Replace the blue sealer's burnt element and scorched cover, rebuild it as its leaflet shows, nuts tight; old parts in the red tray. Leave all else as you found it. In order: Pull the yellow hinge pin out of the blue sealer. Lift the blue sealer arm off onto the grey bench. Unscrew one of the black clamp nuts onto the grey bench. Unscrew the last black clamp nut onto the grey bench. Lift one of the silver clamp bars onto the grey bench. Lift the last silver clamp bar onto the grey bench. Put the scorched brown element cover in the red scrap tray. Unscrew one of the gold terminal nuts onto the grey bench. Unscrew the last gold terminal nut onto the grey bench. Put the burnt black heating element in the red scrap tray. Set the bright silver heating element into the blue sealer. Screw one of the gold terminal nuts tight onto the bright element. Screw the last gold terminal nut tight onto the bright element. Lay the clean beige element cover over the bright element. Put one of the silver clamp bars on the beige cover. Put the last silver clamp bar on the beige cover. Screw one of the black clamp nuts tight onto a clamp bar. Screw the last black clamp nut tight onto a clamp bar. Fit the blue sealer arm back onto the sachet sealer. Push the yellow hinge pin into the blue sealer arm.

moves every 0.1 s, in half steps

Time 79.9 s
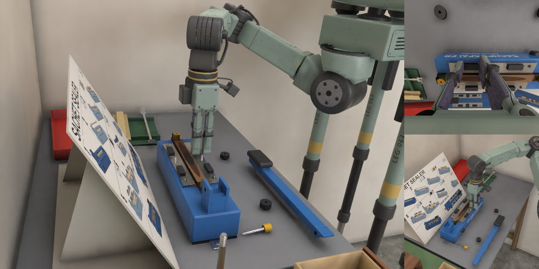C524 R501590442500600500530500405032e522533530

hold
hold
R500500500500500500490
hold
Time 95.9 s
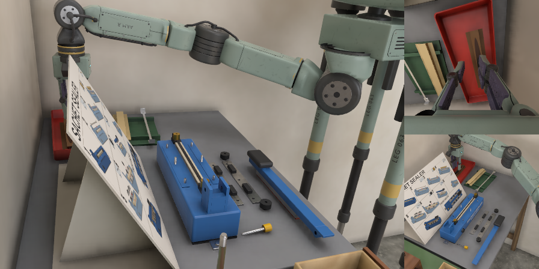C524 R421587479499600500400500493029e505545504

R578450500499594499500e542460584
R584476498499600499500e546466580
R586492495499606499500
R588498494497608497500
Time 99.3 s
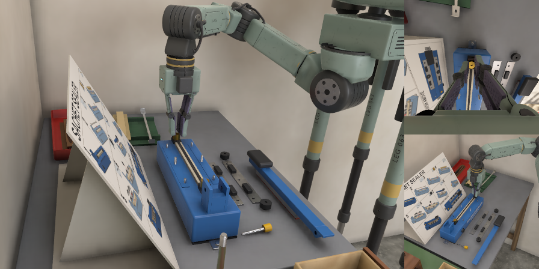C524 R488587455499600500589501546011e528532536

R500514500501378499500
R500514500500376497500e480554502
R500514500500376497500e482554501
R500514500501376499500e492524500
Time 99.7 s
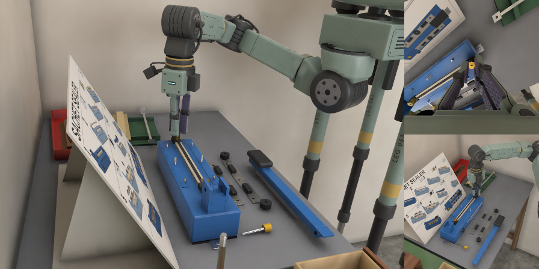C524 R488587455500600500520500598011e524541537

R500514500500376500500e499508501
R501514501500376500500e500508503
R501514501500378500500e501504501
R501514501501378499500e499510501
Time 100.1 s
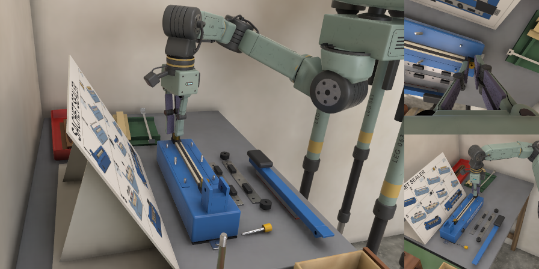C524 R488587455499600500436500577011e524541537

R501514501501380499500e500506503
R501514501500378497500e500506503
R500514503501376499500e500506503
R499514501501378499500e500500500
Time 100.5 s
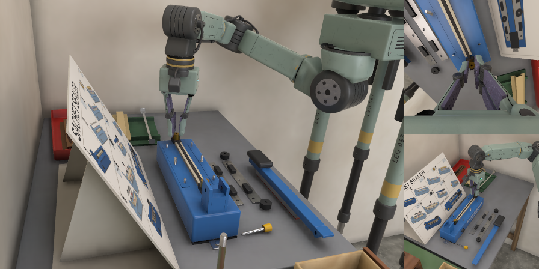C524 R488587455499600500400499498011e524542536

R499514501500378500500e499510501
R499514501499378499500e503502503
R499514501499378499500e499510501
R499514501501376499500e499506501
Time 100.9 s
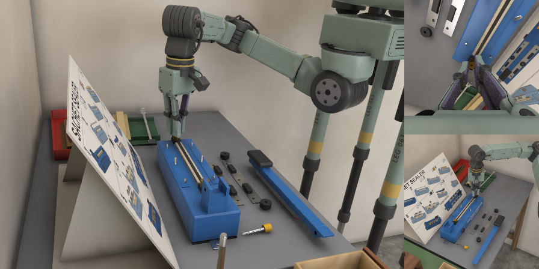C524 R488587455500600499439500421012e524542537

R499514501500378500500e500504500
R499514501500378500500e500508503
R499514501500378500500e501502501
R500514500500380500500e497510500
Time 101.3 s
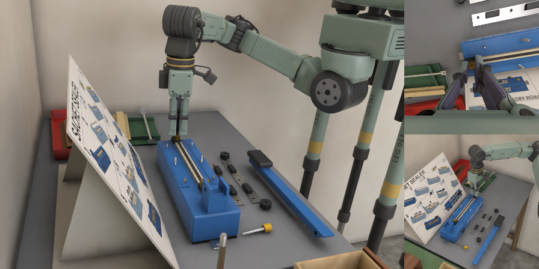C524 R488587455499600500524500403011e524541537

R500514500500380500500
R499514499501408499500
R499514499501456499500
hold
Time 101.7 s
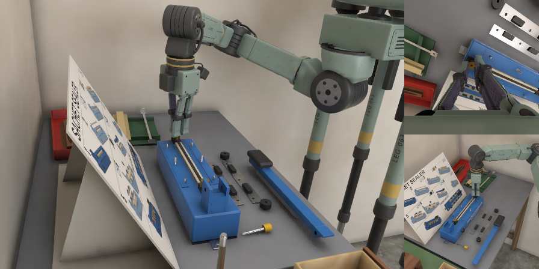C524 R488587455499600500569501427012e523545536

hold
R500504500
R500496500499508499500
R500496500500550500500
R500496500500594500500
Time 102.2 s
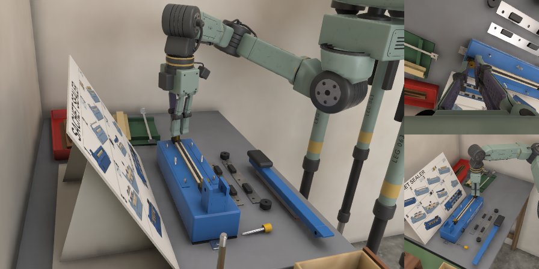C524 R488586455500600500557500418012e523544536

R500498500500614500500
R500500500500622500500
R500500500500620500500e518454499
R500500500500620500500
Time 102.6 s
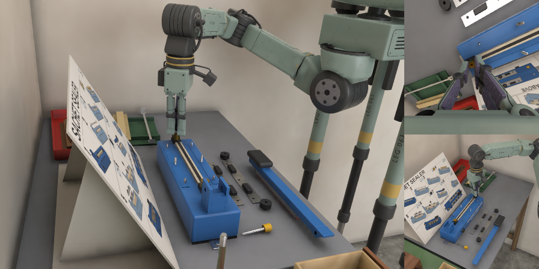C524 R488586455500600500475500403012e526535536

R499500501500620500500e513468499
R500500500500620500500e506488500
R500500500500620500500e501498501
R500500500500620500500e501500501
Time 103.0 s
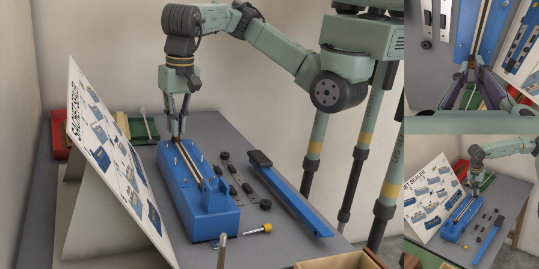C524 R488586455500600500409500459012e528531536

R500500500500620500500e497508503
R500502500500622500500e501502501
R500502500500620500500e500502500
R500500500501620501500e503494500
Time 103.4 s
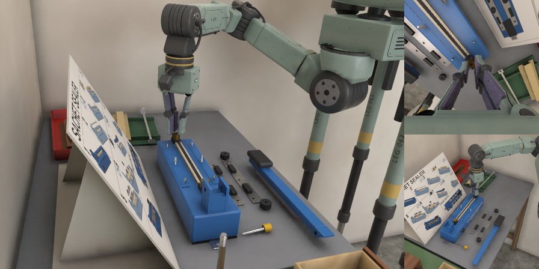C524 R488586455500600500411500545012e528531536

R500500500500624500500e499504501
R500500500500620500500e500500500
R500500500500620500500e500502500
R500500500500622500500e501496499
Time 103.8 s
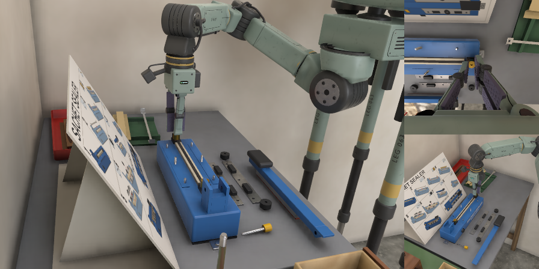C524 R488586455500600500479500598012e528531536

R500500500500622500500e500500500
R500500500501622499500e500494497
R500500500500622500500e497506500
R500500500500620500500e500500500
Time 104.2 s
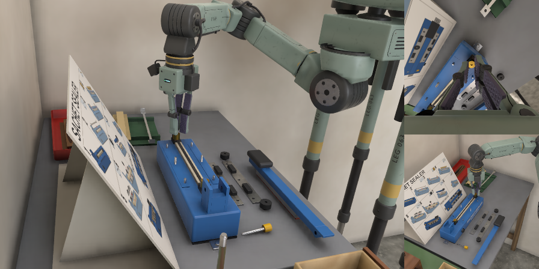C524 R488586455500600500563500578012e528531536

R500500500500622500500e499506501
R500502500501614499500e501494499
R500508500500574500500
R500514500500518500500
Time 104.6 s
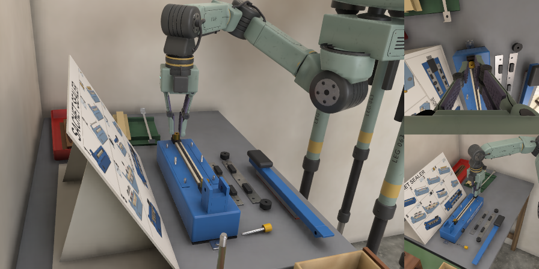C524 R488587455500600500599500513012e528530536

R500510500500454500500
R500510500500404500500
R500510500500382500500
R500510500501378499500e487536504
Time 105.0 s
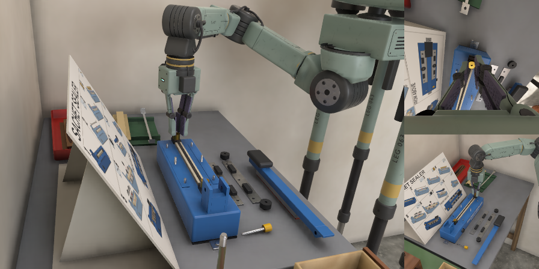C524 R488587455499600500578501563012e526535537

R500510500501376499500
R500510500500376500500
R500510500500376500500e491530503
R500510500500376500500e497508500
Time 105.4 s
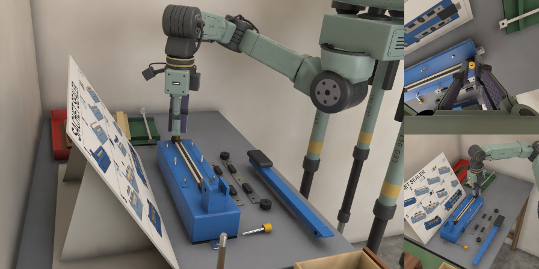C524 R488587455499600500500500600012e524541537

R500510500501376499500e497508500
R500510500501376499500e501498501
R500510500500376500500e499508501
R500510500500376500500e503498503
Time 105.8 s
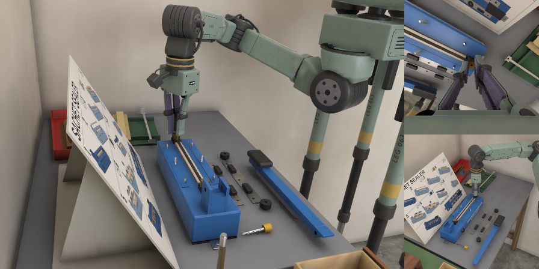C524 R488587455499600500422500563012e524541537

R499510501500376500500e500504500
R499510501501374499500e497510500
R499510501501374499500e499506501
R500510500500378500500e499508501
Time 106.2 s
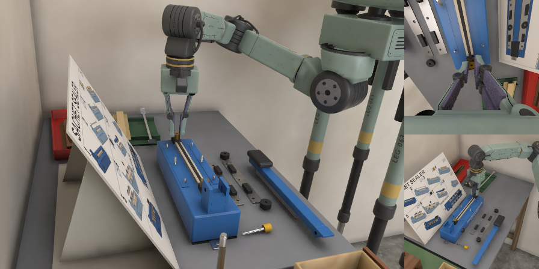C524 R488587455500600500403500478012e524541536

R500510500499378499500e503498503
R499510501499378499500e500504500
R499510501500378500500e501500501
R500510500500376500500e500502500
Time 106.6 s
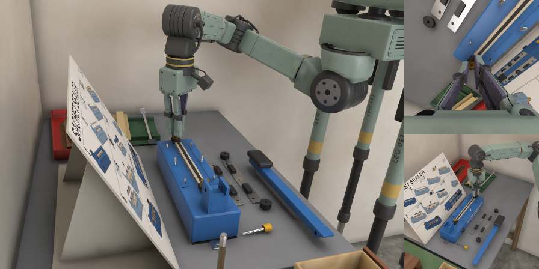C524 R488587455500600500455500411012e524541537

R500510500500376500500e496512498
R500510500500378500500e500508503
R500510500500376500500e497510500
R500510500501384499500e492524500
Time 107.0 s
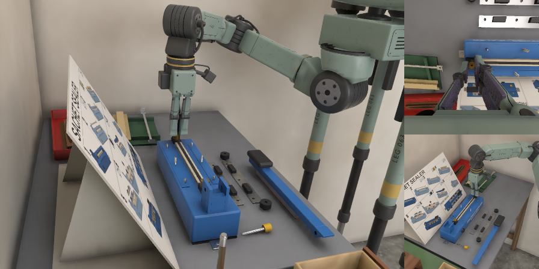C524 R488587455499600500542500409012e524542537

R500510500500428497500e492526500
R500510500500470497500e497510500
R500510500500492500500e500504500
hold
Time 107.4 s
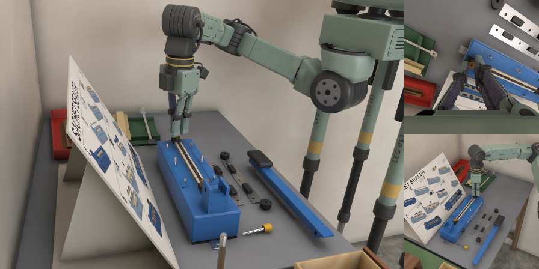C524 R488587455500600500569500427012e523544536

hold
R500502500
R500496500501508499500
R500494500501548499500
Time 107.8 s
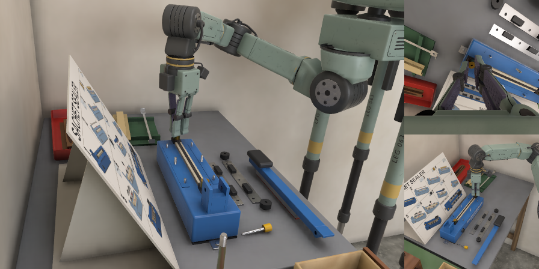C524 R488587455500600500567500426012e523544536

R500496500500594500500
R500500500500614500500
R500500500500622500500
R500498500500620500500
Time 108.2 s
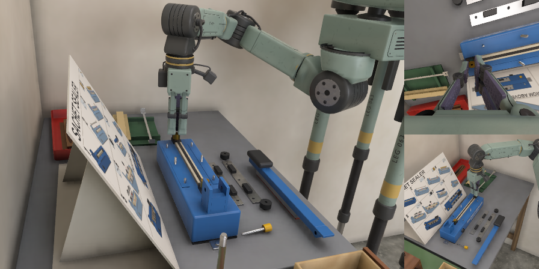C524 R488586455500600500496500400012e526536536

R500500500500618500500
R500500500500620500500e508480500
R500500500500622500500e506486500
R500500500500622500500e501500501
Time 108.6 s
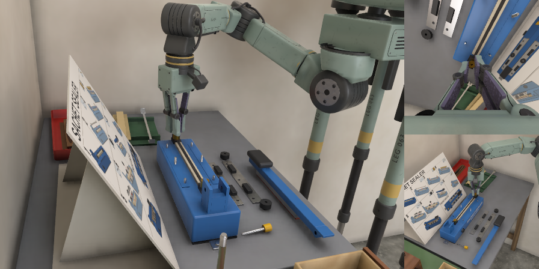C524 R488586455500600500420500440012e528531536

R500500500501620501500e503496500
R500500500500622500500e499506501
R500500500500622500500e503494500
R500502500500618500500e500502500
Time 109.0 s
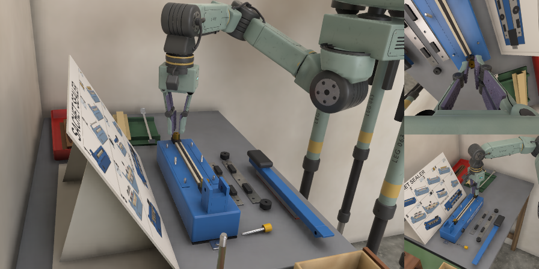C524 R488586455500600500403500525012e528530536

R500500500501620501500e499504501
R500500500500622500500e497508503
R500500500500622500500e500498500
R500502500500620500500e500502500
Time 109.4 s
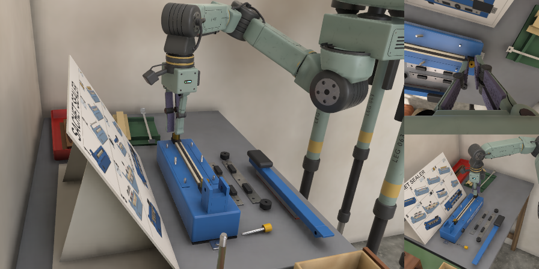C524 R488586455500600500458500591012e528531536

R500500500500622500500e501496499
R500500500500622500500e500500500
R500500500500622500500e501496499
R500500500500622500500e500502500
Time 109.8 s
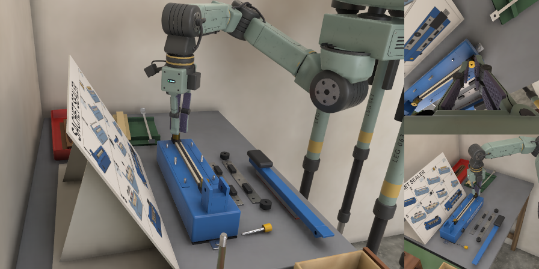C524 R488586455500600499545501589012e528531536

R500500500501620499500e497506500
R500500500501620499500e499500499
R500502500500612500500
R500508500500572500500
